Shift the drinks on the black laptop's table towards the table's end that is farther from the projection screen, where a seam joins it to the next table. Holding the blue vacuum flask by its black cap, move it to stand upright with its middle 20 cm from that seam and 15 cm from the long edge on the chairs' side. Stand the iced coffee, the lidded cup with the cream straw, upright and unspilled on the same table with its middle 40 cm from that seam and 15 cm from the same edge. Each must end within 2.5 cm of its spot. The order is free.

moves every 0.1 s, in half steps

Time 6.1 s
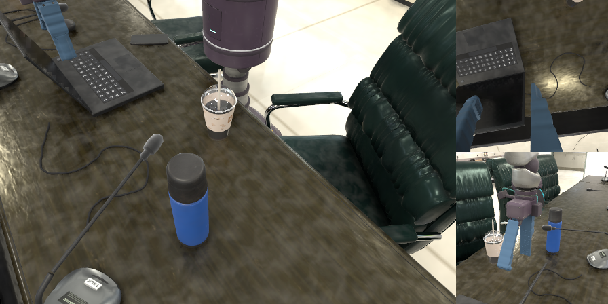C549 R405613421500600499558500419116e439517467

R500496502
hold
Re493512505
Re490518510
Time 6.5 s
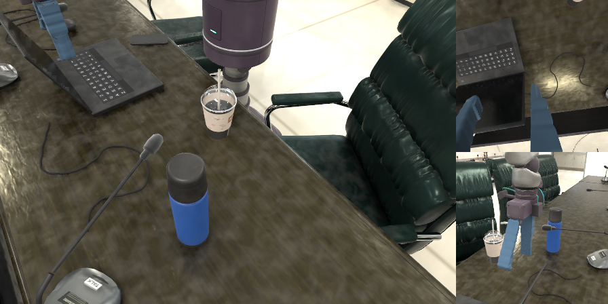C549 R405612421499600499558500419116e438518468

Re488520511
R503498504e486522511
Re486522513
Re484524511
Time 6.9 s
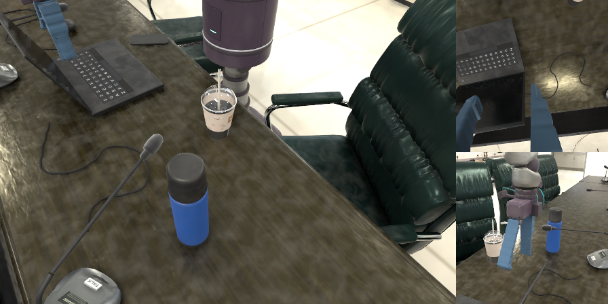C549 R405612421499600500558500419116e437521470

R502500502e482530512
R506498499e485528509
R509496496497506494500e488510502
R517488484494514491500e493496495
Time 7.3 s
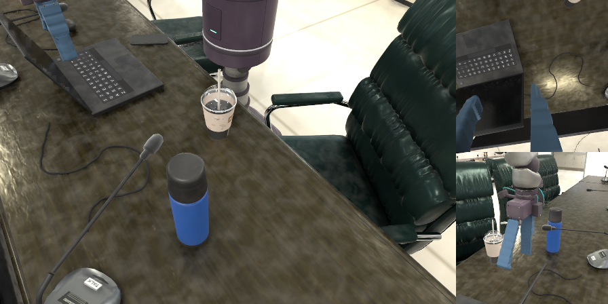C549 R406612420502600498555498417116e435525471

R533478471491524485500
R547472460490534480500
R554470453487540476500
R557468448487544474500
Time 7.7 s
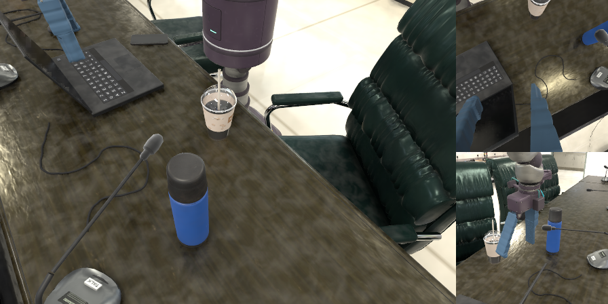C549 R417607411516598488529484406116e434522470

R561466445487544474500
R559470446487544474500
R559472446485546474500
R557474448485544474500
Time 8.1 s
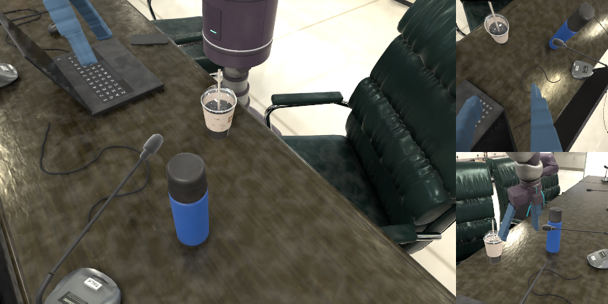C549 R430601398528591471491472404116e437515470

R555474449485544474500
R555480449487544476500
R555482447487544476500
R553486447487544476500
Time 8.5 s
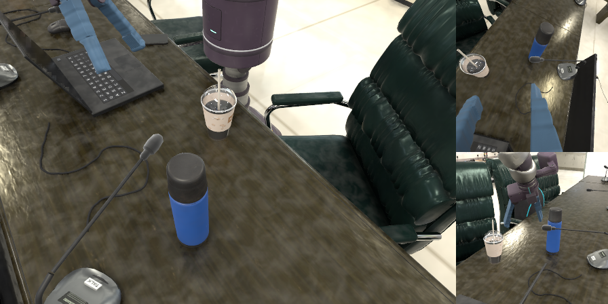C549 R442598386533581451454469417116e444510470

R551488447488544478500
R551490447488544478500
R553496449487544476500
R555498449487546476500
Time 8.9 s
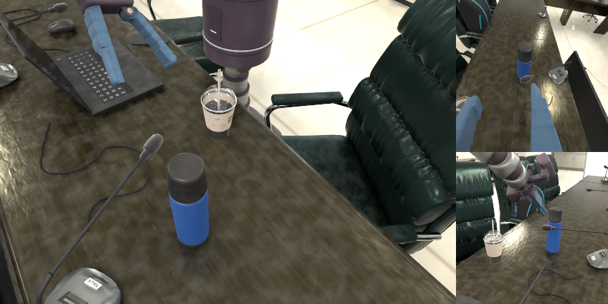C549 R453597374529568432423474441116e453508469

R555500447488544478500
R555502447490544478500
R551504447490544478500e549516480
R552506451490542478500e552522474
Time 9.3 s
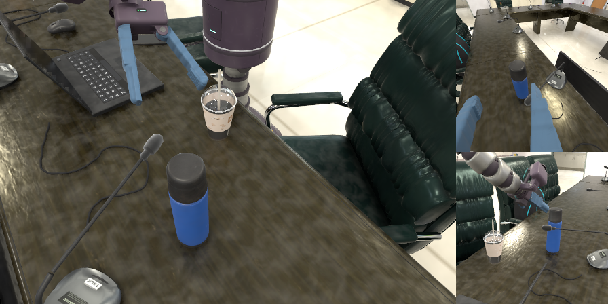C549 R464599362516556419405488473116e463511467

R543504457490538482500e547522479
R538504464493534483500e535526483
R530502474493524487500e528522486
R517500482497516493500e524512487
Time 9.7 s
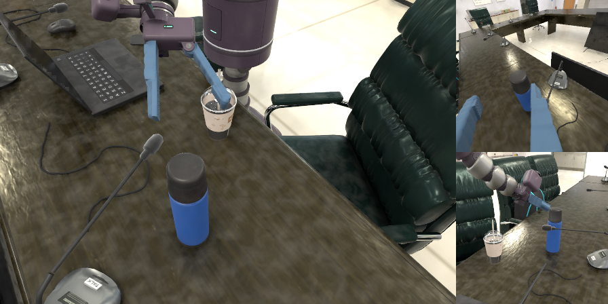C549 R472601355504550414400499495116e471516463

R505496493498508498500e517504491
R502496500
R498494502500502500500
hold
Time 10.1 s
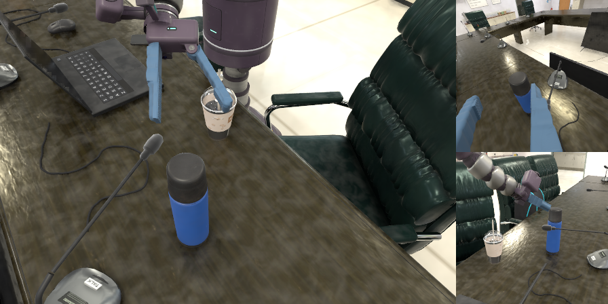C549 R473601354502550414400500497116e473517462

hold
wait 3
R499492506
hold
hold
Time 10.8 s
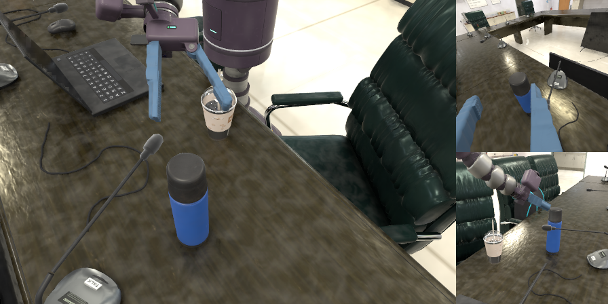C549 R472600355502550413400500498116e473516462

hold
R500502490
R502510477
R502522459
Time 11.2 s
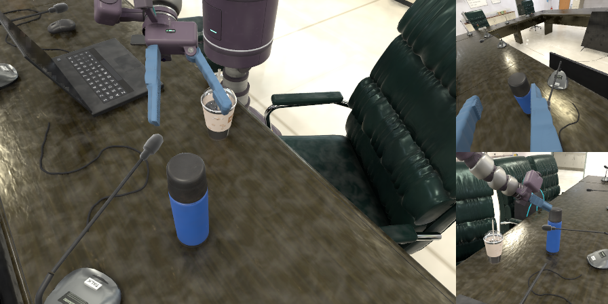C549 R472602352502550414400500497116e473518460

R503530444498500500500
R500534437
R500534437
R502530438
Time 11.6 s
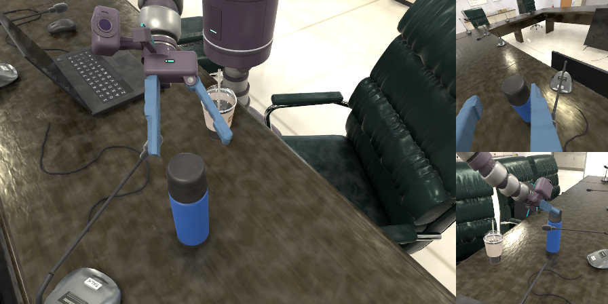C549 R473610338503551414400500496116e478528449

R508526446
R514512458
R518510478
R512500489
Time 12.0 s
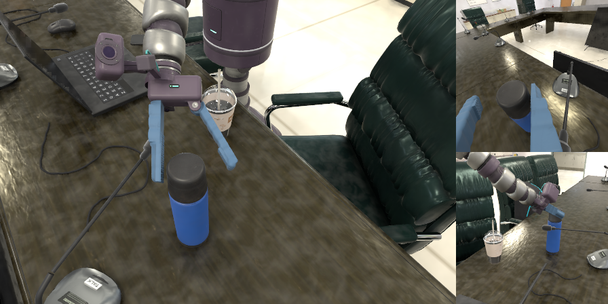C549 R475616330503551414400500497116e482536441

R506494497498500498500
hold
R498494502498500500460
R502496502498500502460
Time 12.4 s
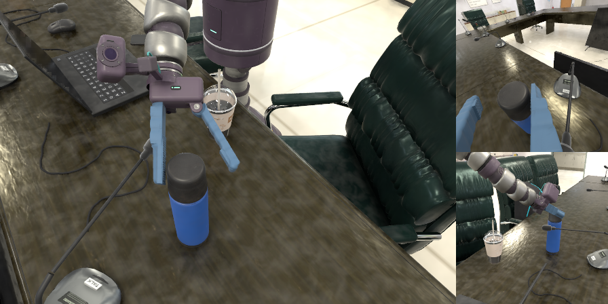C549 R476616329503550413400500497113e483536441

R500496502500500500460
R499496504500500500467
hold
R501496504
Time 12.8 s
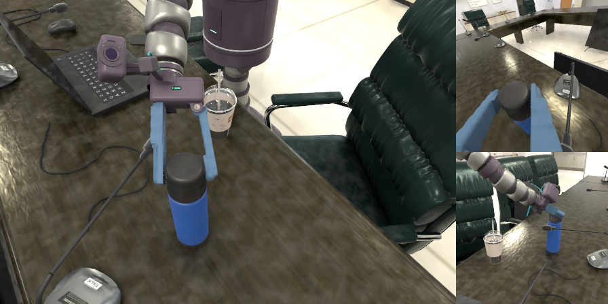C549 R476616329503550413400500497073e483536441

R500494502
R500484502
R499472504
R501462504
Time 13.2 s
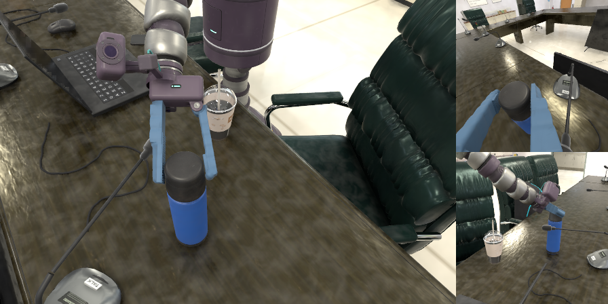C549 R476613329503550413400500497073e483534442

R501464506
R501478504
R499490504
hold
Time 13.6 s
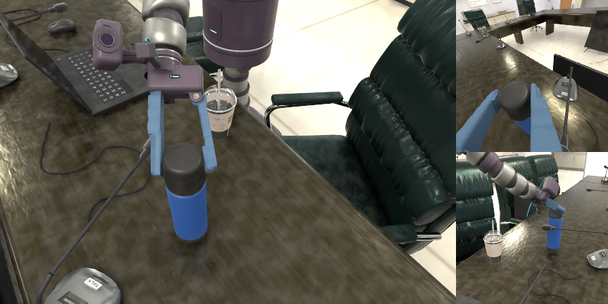C549 R476609329503550413400500497073e483531442

hold
hold
R501494504
R507494503500500498500
R518494499500498498500
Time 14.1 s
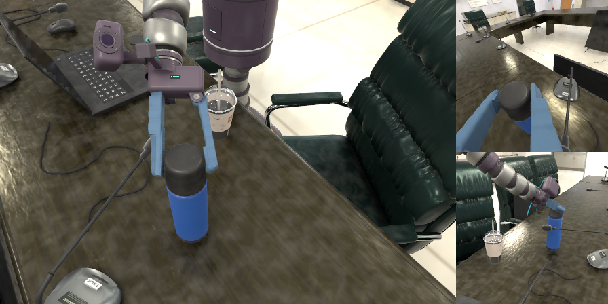C549 R477609329503550413400500496073e483531442

R540494494500496498500
R563494488500492500500
R582494482500490500500
R594494480500490498500
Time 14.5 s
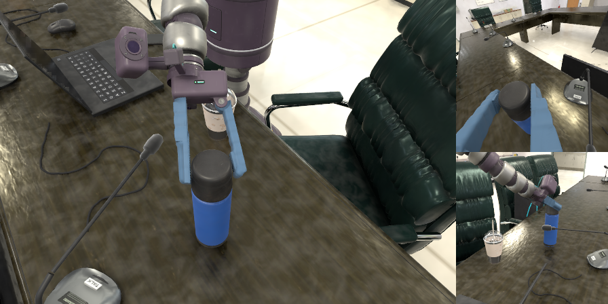C549 R491609325508550414400500491073e490532440

R596494479498488498500
R600494479498488498500
R598492479500488498500
R596488479500488498500
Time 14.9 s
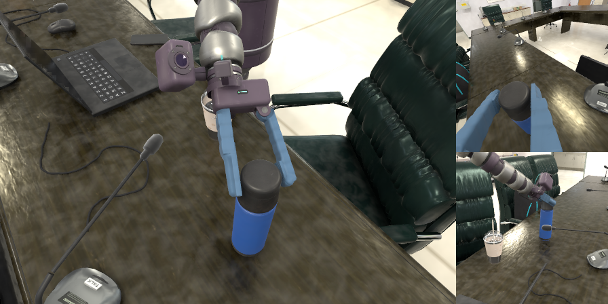C549 R513609319515551415402500482073e501535436

R596490481498486498500
R596494481497488496500
R598494479500488498500
R597490477500488498500
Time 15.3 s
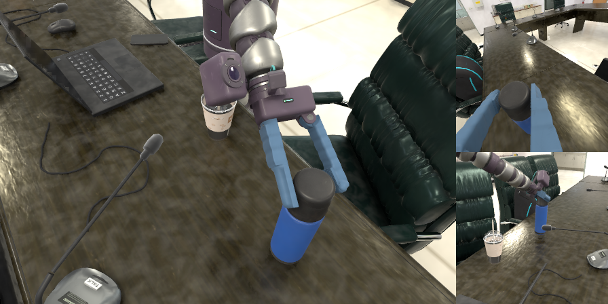C549 R534609314523551417404500473073e512539432

R593490476498488498500
R593490476498488498500
R597494477498488498500
R595488473498490498500
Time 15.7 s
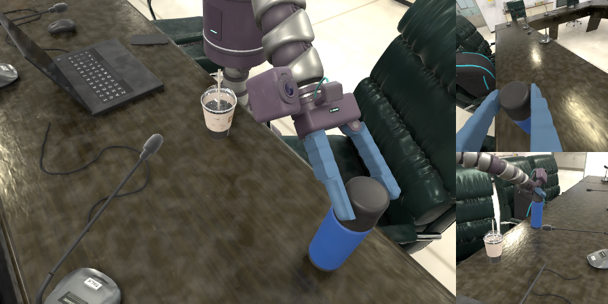C549 R555609309532551420407501464073e522546428

R575500477498492498500
R556514483496494499500
R533524490
R514522497
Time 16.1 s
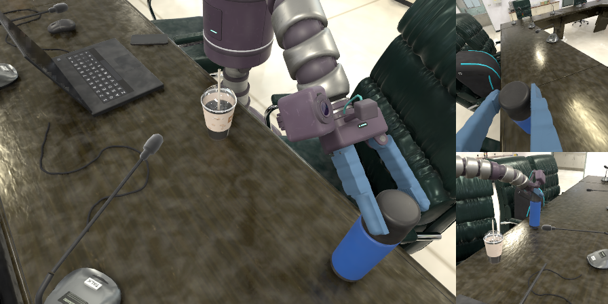C549 R566613305534550420408501461073e531558426

R501514504
hold
R499494506500498500500
hold
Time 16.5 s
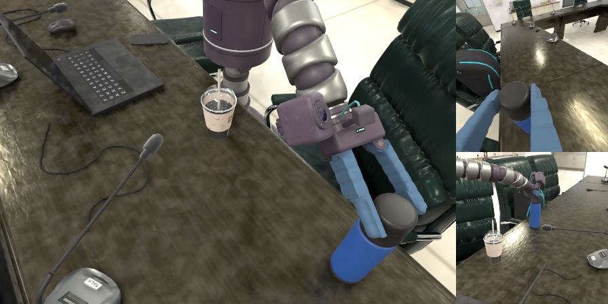C549 R566615305535550421408500460073e531561426

hold
hold
R499496504500500500540
R499496504500500500540
R501496506500500500540
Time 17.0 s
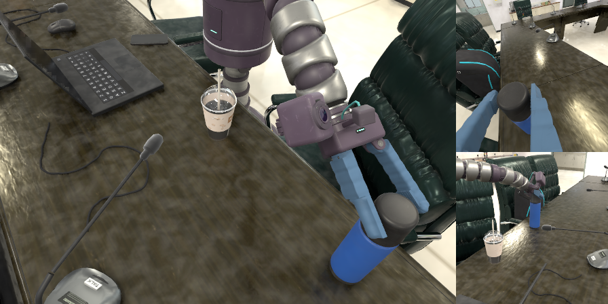C549 R566615305535550421408500460087e531562425

R501498506500500500529
hold
hold
hold
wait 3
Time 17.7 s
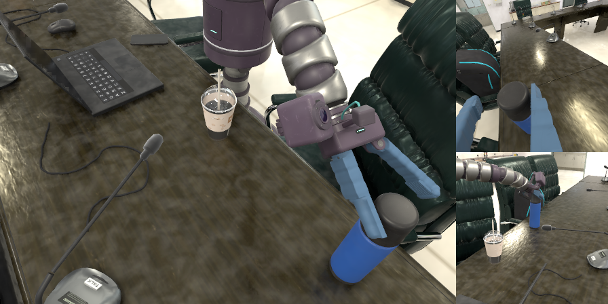C549 R566615305535550421408500460116e531562425

R501494506
hold
hold
R499496506
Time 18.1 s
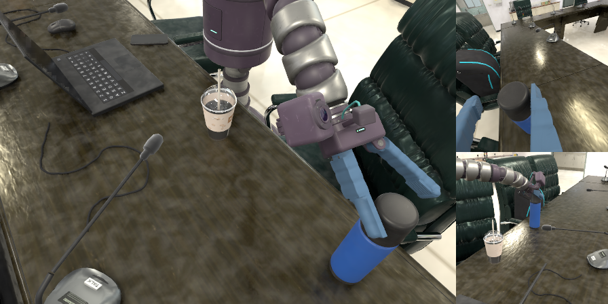C549 R566615305535550421408500460116e531561425

hold
hold
R492490510
R481484518
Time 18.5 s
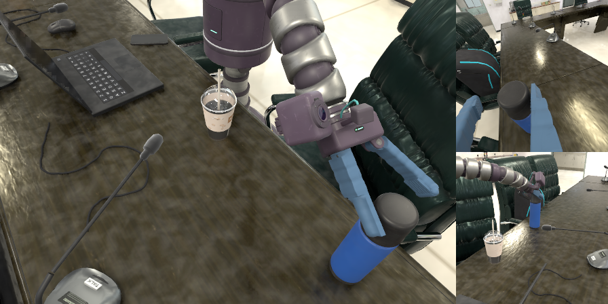C549 R565615306535550420408500460116e530560426

R470472532500498500500e474440511
R467466549502494500500e471426520
R466454564502490502500e471416528
R467448580502488502500e463410538
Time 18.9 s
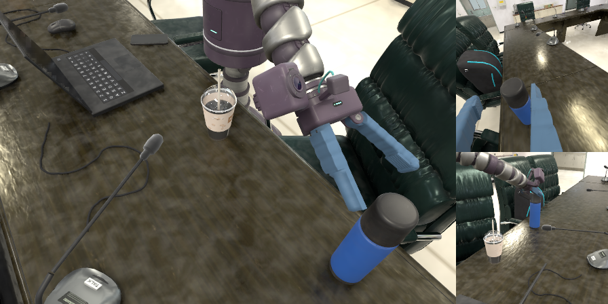C549 R557607316538548421410500456116e523544430

R465452592504486501500
R455460594507488503500
R448472590507488503500
R443482586507488503500
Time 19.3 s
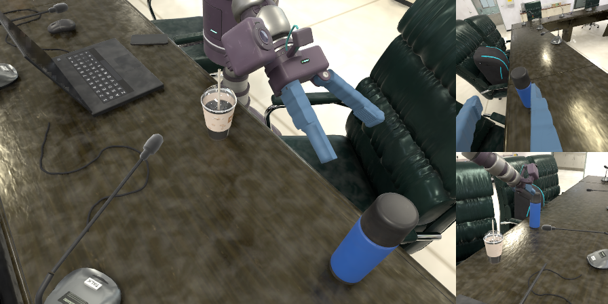C549 R546601335544549425414500450116e510529442

R438492588505488503500
R438496588504488501500
R435492586504488499500
R433496586504490501500
